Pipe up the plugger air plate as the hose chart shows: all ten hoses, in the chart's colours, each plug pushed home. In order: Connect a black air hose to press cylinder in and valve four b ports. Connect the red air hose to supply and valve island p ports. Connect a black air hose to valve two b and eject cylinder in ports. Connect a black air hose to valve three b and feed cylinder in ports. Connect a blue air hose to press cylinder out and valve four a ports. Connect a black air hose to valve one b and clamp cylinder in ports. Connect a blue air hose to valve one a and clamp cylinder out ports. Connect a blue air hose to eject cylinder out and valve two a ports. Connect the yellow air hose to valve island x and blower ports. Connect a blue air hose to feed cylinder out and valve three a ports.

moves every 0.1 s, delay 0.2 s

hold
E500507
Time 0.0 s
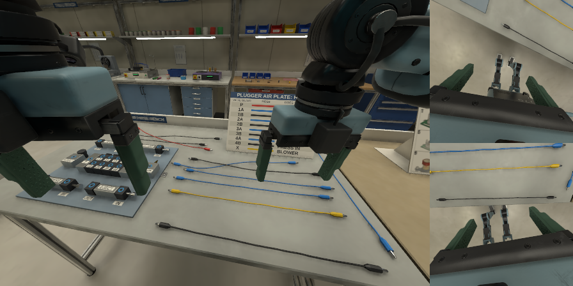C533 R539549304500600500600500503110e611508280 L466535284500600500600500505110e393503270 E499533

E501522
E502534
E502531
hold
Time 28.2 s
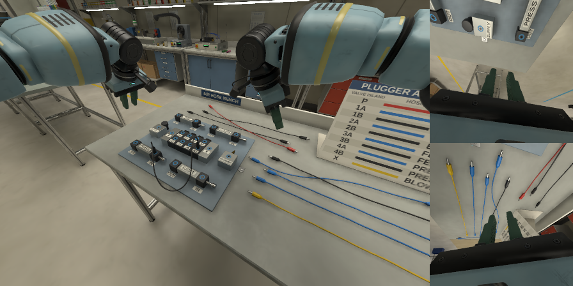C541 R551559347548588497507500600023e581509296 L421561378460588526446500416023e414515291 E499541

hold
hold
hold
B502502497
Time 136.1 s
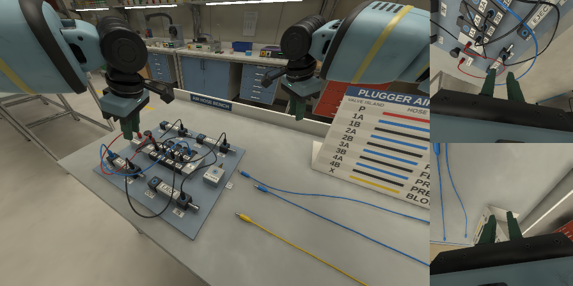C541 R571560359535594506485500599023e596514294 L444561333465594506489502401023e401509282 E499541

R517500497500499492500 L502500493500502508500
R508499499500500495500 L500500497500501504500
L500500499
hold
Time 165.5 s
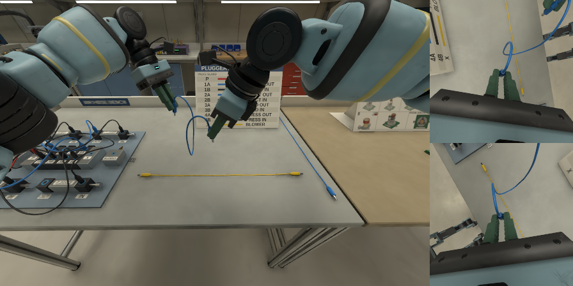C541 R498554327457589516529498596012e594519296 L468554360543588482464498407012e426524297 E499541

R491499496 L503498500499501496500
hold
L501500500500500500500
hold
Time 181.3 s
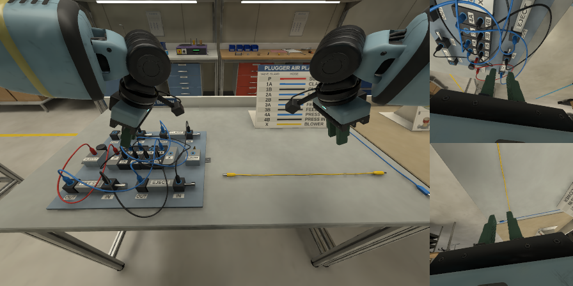C541 R583559330550587501497500600023e616512281 L444561327450587499503500400023e408504284 E499541

B502461500
B502461500
B501461499
B501461499
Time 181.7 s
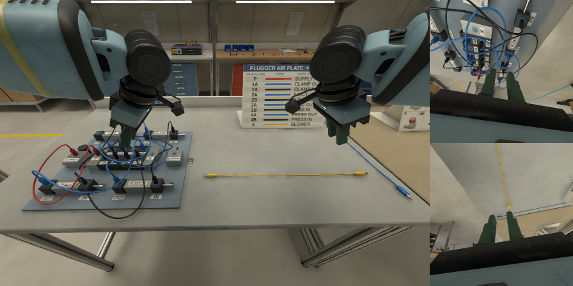C541 R583559330550587501497500600023e616512281 L444561327450586499503500400023e408504284 E499541

B501462499
B501463500
B501465500
B501466500
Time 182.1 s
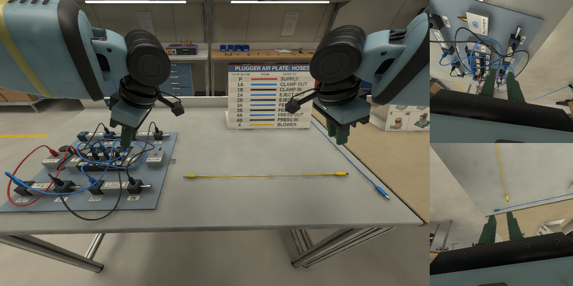C541 R583559330550587501497500600023e616512281 L444560327450586499503500400023e408504284 E499541

B501467500
B501469500
B501471499
B501473499
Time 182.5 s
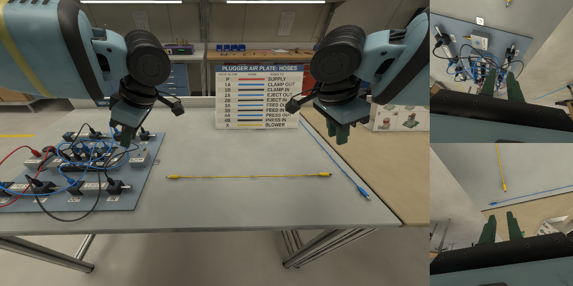C541 R583559330550587501497500600023e616512281 L444561327450587499503500400023e408504284 E499541

B501475500
B501478500
B501480500
B500483500
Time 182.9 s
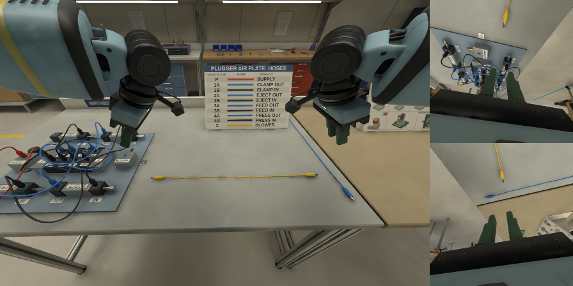C541 R583559330550587501497500600023e616512281 L444561327450586499503500400023e408504284 E499541

B500485500
B500488499
B500491500
B500494500
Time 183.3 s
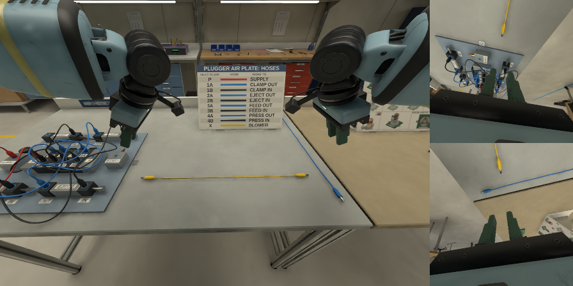C541 R583559330550587501497500600023e616512281 L444561327450586499503500400023e408504284 E499541

hold
hold
hold
hold
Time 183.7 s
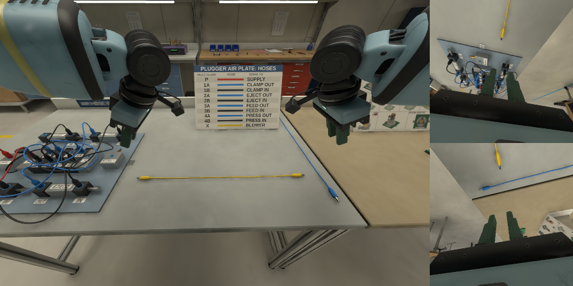C541 R583559330550587501497500600023e616512281 L444561327450586499503500400023e408504284 E499541

hold
hold
R497507501500500498500e495496502 L500507501500500502500
R494516502500500494500e488493506 L500516502500500506500
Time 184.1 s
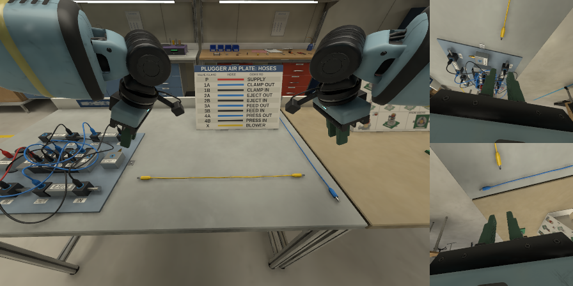C541 R583559330550587501497500600023e616512281 L444561327450587499503500400023e408504284 E499541

R490528504500500490500e480500515 L500527503500500510500
R487537505500499487500e474509523 L501536504499499513500
R485544506500499485500e467513527 L502543505499499515500e532515518
R484546506501499484500e458510527 L502544506500499516500e538513516
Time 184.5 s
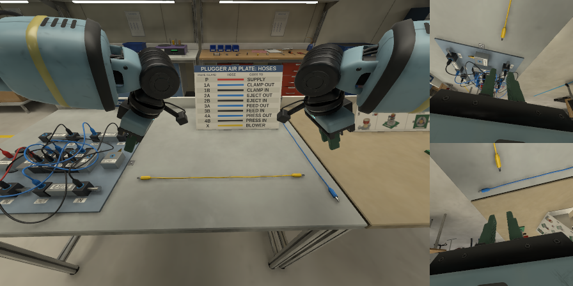C541 R581566331557582501497500600023e611510284 L444567327443582498503500400023e412507287 E499541

R484544505501500485500e455513526 L501542505500500515500e537520516
R485539505501500486500e459520523 L501538504500500514500e530526514
R488530504501499489500e469521516 L501530503500500511500e524523511
R492521502500499493500e480516510 L501520502500500507500
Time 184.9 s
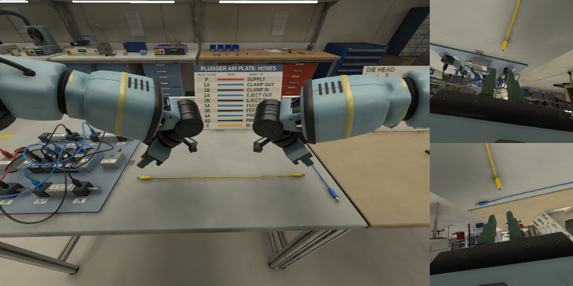C541 R574585333575567503496500600023e593516296 L445586329425567497504500400023e427514295 E499541

R497509501 L501508501
R499503500
L500500499500500500500
hold
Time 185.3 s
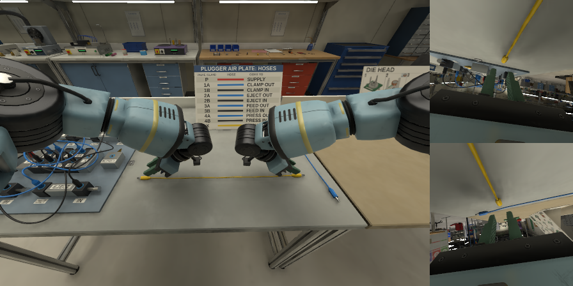C541 R570595334582557504495500600023e583523301 L445595330418557496504500400023e435522298 E499541

R500500500500500500500 L500500500
hold
R502502500 L498502500
R505505500 L495506500
R508510499 L492510499500501500500
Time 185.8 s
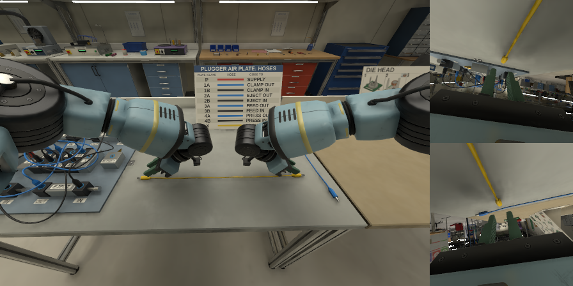C541 R570595334582557504495500600023e583523301 L445595330418557496504500400023e435522298 E499541

R511515500 L489514499
R511516500 L490516499500501500500
R507515500 L494515499
R503512500 L497512499
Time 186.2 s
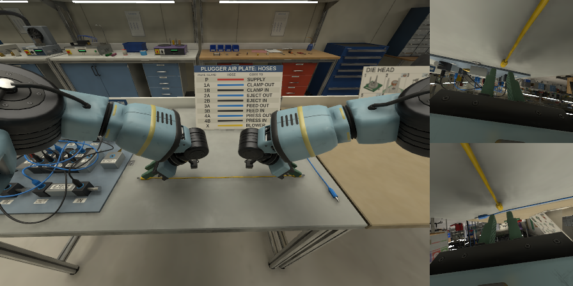C541 R574599334582557504495500600023e585525301 L442599330418557497504500400023e432524298 E499541

R501508500 L499509500
R500504500 L500505500
hold
hold
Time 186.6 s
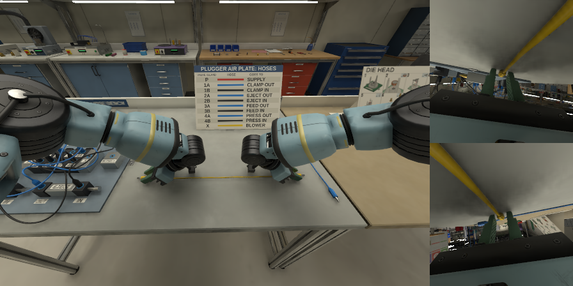C541 R576604334582557504495500600023e586529301 L440604330418557497503500400022e432527299 E499541

R500503500500500500477 L500503500500500499477
hold
R500503501500500501500
R500503501
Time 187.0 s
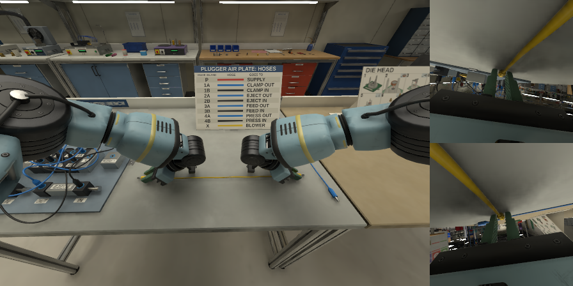C541 R576604334582557504495500600013e586529302 L440605330418557498503501400012e432527299 E499541

hold
hold
R500498501500500502500 L500498502500501498500
R499492501500500505500 L501492501500500496500
R498482500501501507500e512484493 L502482501500499493500
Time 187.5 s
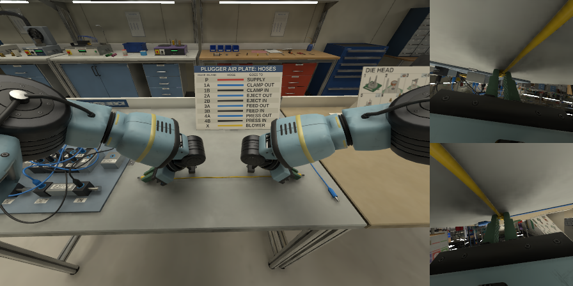C541 R576604334582557504496500600012e586529302 L440604329418557498503500400012e432527299 E499541

R496474499501502510500e514479490 L503474500500499490500e484477492
R491470500501502513500e517477488 L507470501501499487500
R486469501502502515500 L511469503502499485500
R481469501502502517500 L514470504501499483500
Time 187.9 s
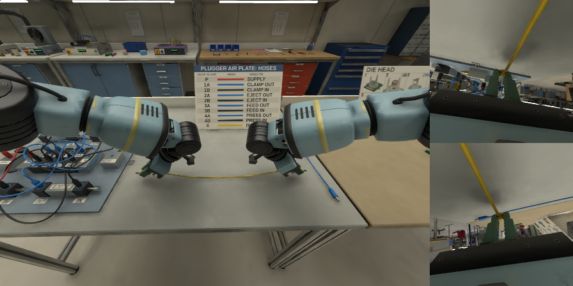C541 R574595334574567503497498600012e591523299 L441596330426567497504501400012e426521297 E499541

R478469500501502518500 L517470505501499481500
R477469500502503519500 L518470505502499481500
R476468501502503519500 L518469505502499481500
R476468501502503519500 L518469505501498481500e486488489
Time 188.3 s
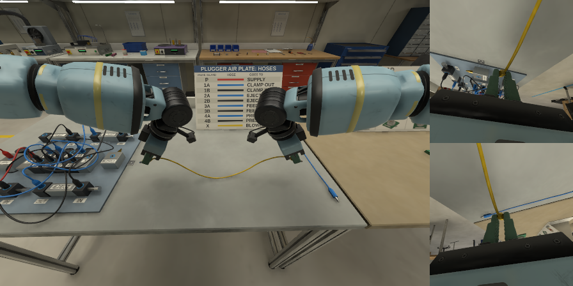C541 R566582334554584503501496600012e598515294 L448583332446584499506502400012e418513292 E499541

R476468501502503519500e508490491 L518469506501498481500e488491491
R476469501502502519500e507490492 L519469506502499481500e488495492
R475470502502502519500 L520471506502499481500e489497494
R472476502502503519500 L521476506501499481500e491500496
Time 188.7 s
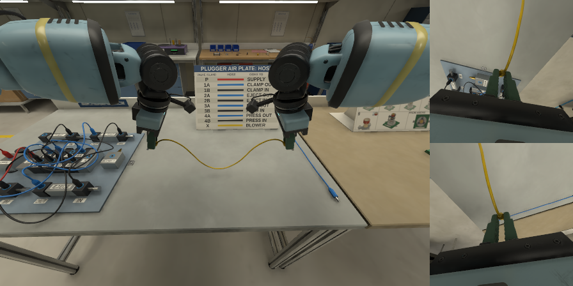C541 R555567335528596504507494600012e602511289 L456569334472596500509503400012e411508287 E499541

R470482502502503519500 L523482507501499481500e493503498
R468489502501503519500 L524489508502498481500
R466493502502502519500 L526493509502498481500
R464494502502502519500 L527494509501499481500
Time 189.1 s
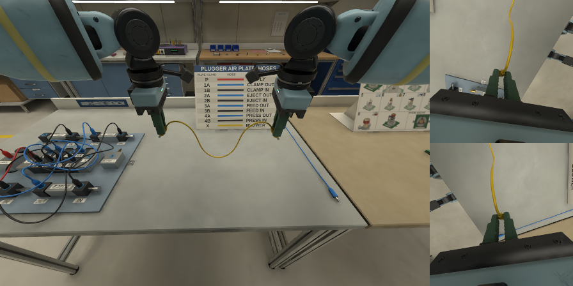C541 R542558335500600506513494599012e605509287 L465559337500600503512503401012e407508285 E499541

R464494501502503519500e502506502 L526494509501499481500
R465494501502503519500 L526494509502499481500
R465494502502502519500 L526494508502498481500
R466495502502502519500 L525494508501498481500e495511502
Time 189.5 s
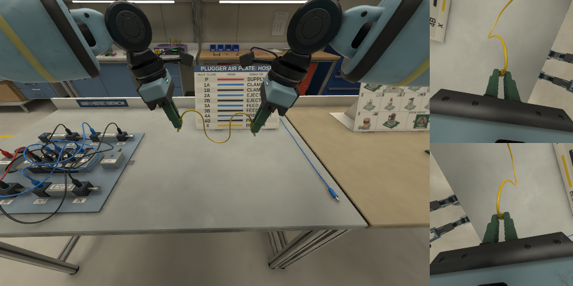C541 R527555336472596509518496598012e605513288 L477556342528596506515502401012e405513286 E499541

R469495502502502517500 L523494508501499483500e496512502
R478495501501502513500 L517495506502499487500e497512503
R486496501501501509500 L511497504501499492500e498509502
R493498500 L505498502500500496500e500503501
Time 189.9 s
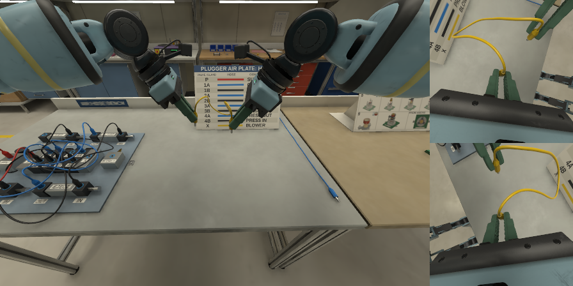C541 R513553336449585512522499598012e606517290 L487554345552585509517500401012e403518288 E499541

R498500500500500501500 L502500500
hold
hold
hold
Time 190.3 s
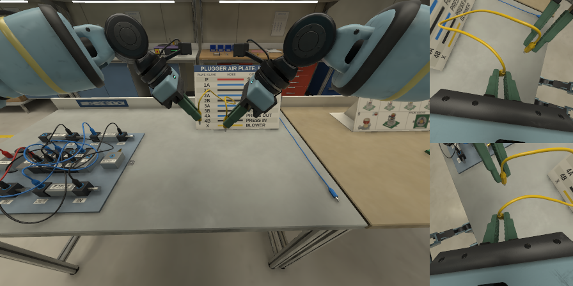C541 R510552336444582513523500597012e606519291 L489553346556582509517500401012e403520288 E499541

hold
hold
hold
hold
